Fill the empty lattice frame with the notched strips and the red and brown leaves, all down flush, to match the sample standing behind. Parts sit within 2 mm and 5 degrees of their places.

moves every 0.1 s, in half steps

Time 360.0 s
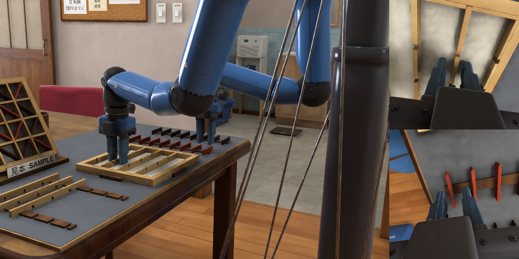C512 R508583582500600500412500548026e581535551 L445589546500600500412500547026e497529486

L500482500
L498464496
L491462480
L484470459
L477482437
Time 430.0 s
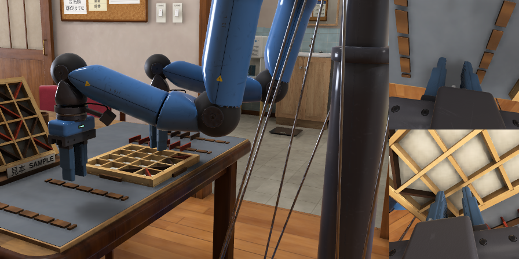C512 R474580557500600500437500578027e553534556 L433576479500600500547500588026e509535463

R546500587502474499500
R544500588500474500500
R544502588500474500500
R546508587502474499500
R544512583502474499500
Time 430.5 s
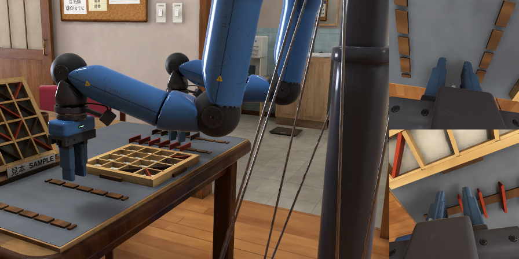C512 R487581582500600499419500559027e562535558 L433576479500600500547500588026e509535463

R533512564502478499500
R520510541503482501500
R509506520503488501500
R501502506
hold
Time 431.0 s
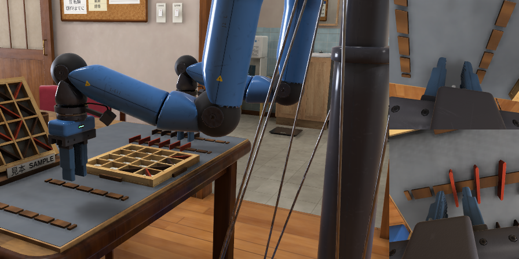C512 R492583592500600500412500547027e564535559 L433576479500600500547500588026e509535463

hold
R500518500
R499534498
R499530498
R500516500
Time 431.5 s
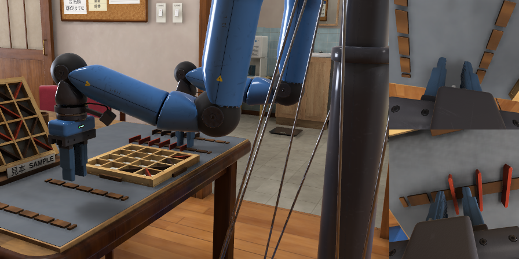C512 R492589592500600500412500547027e564535559 L433576479500600500547500588026e509535463

R500506500
R502502499
hold
R500500500500500500473
hold
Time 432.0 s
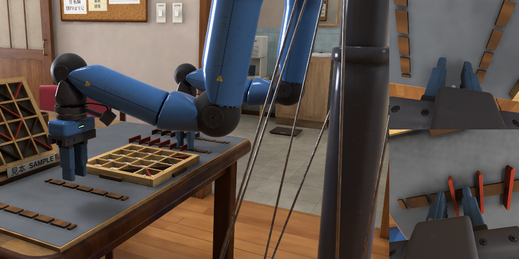C512 R492590592500600500412500547027e564535558 L433576479500600500547500588026e509535463

hold
hold
hold
hold
hold
hold
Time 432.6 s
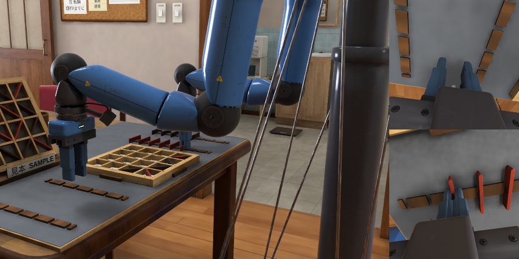C512 R492590592500600500412500547004e564535558 L433576479500600500547500588026e509535463

R500478500
R498456496500502500500
R491458480499512498500
R480470461499524498500
R468482438500528500500
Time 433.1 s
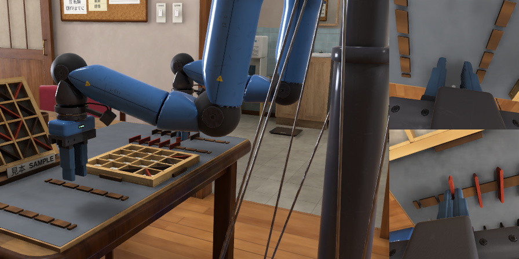C512 R488581585500600501419500558004e563535559 L433576479500600500547500588026e509535463

R459492422498530501500
R457498418498530501500
R457500418498530501500
R457500418498530501500
R458500416500530500500
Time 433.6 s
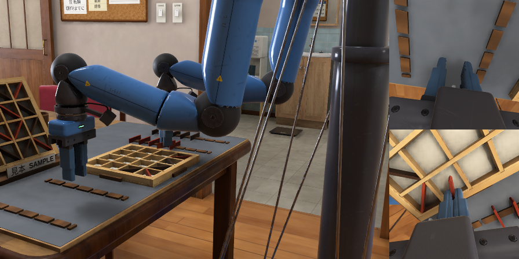C512 R477580563500600501439500579004e556535557 L433576479500600500547500588026e509535463

R458500416500530500500
R456500417498530501500
R457506419498530501500
R459510422498530501500
R469510440498528501500
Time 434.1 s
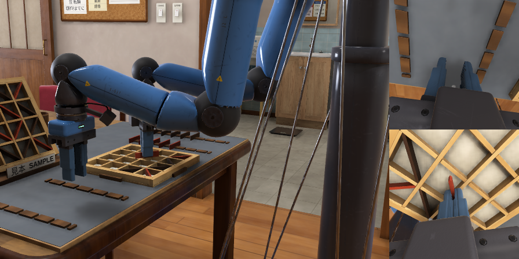C512 R465582540500600501464499593004e544532552 L433576479500600500547500588026e509535463

R481510462498522501500
R490506482498512501500
hold
hold
hold
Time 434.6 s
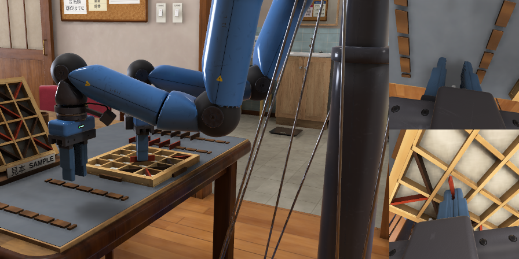C512 R463583537500600500471500596004e542531551 L433576479500600500547500588026e509535463

R502508499
R502514499
R500516500
R501516502
R501516502
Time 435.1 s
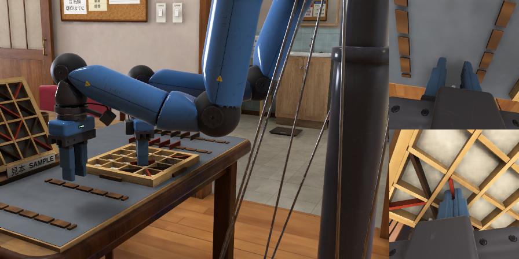C512 R463587537500600500471500596004e542531551 L433576479500600500547500588026e509535463

R500514500
R500508500
hold
hold
R500502500500500500514
R500502500500500500510
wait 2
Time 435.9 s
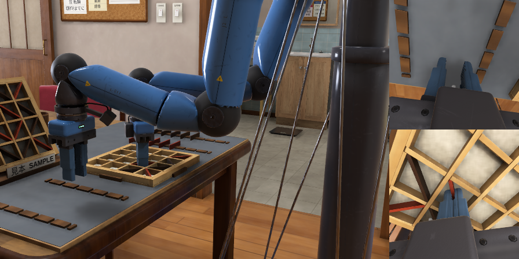C512 R463588537500600500471500596004e542531551 L433576479500600500547500588026e509535463

hold
hold
hold
hold
R502476499
R502454504500498500513
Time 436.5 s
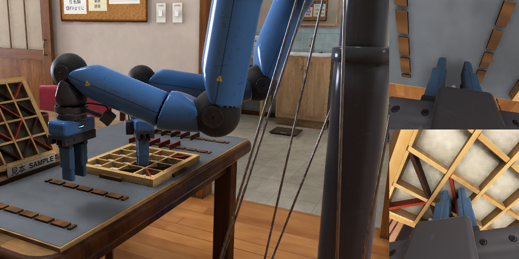C512 R463585537500600500471500596014e542531551 L433576479500600500547500588026e509535463

R507460521500488500500
R515476544500478500500
R523490567500472500500
R526496584500470500500
R529500589502470499500
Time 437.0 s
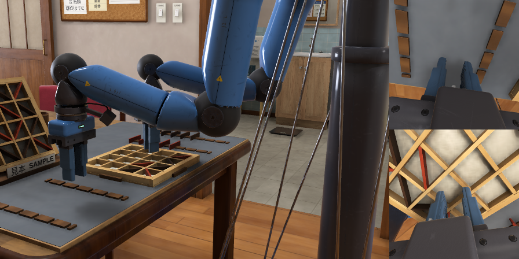C512 R469580554500600500450500586027e547533555 L433576479500600500547500588026e509535463

R529500589502470499500
R529500589500470500500
R530500588500470500500
R530500591502470499500
R530500591502470499500
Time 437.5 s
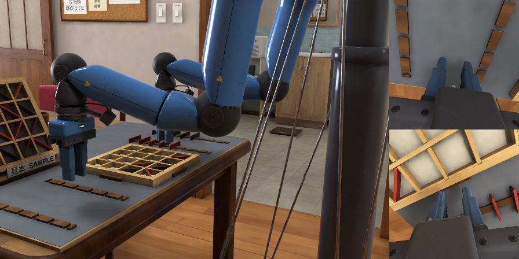C512 R477580579500600499427501568027e553534560 L433576479500600500547500588026e509535463

R529506589502470499500
R529512585503470501500
R522514565503472501500
R514512542502478499500
R504506520500488500500
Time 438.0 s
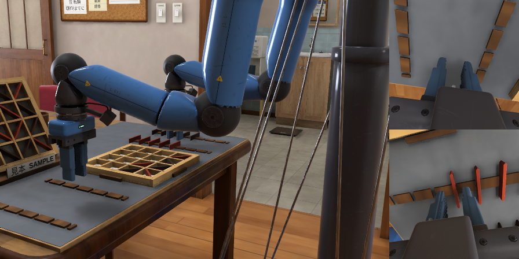C512 R483583596500600500413500549027e555534563 L433576479500600500547500588026e509535463

hold
hold
hold
R500516500
R499532498
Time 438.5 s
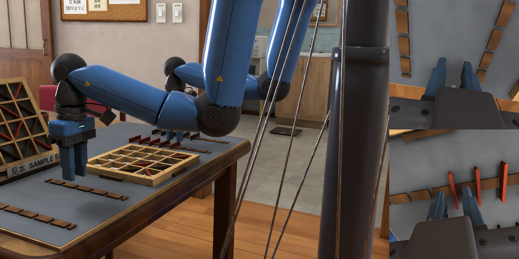C512 R483586597500600500412500548027e555534563 L433576479500600500547500588026e509535463

R499528498
R500516500
R500508500
hold
hold
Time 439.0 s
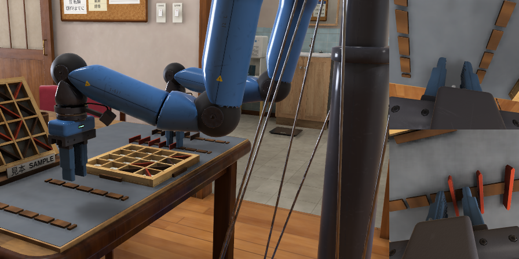C512 R483590596500600500412500548027e555534563 L433576479500600500547500588026e509535463

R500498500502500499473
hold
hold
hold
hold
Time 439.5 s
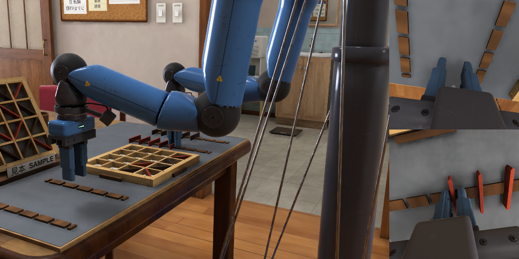C512 R483589596500600500412500548006e555534563 L433576479500600500547500588026e509535463

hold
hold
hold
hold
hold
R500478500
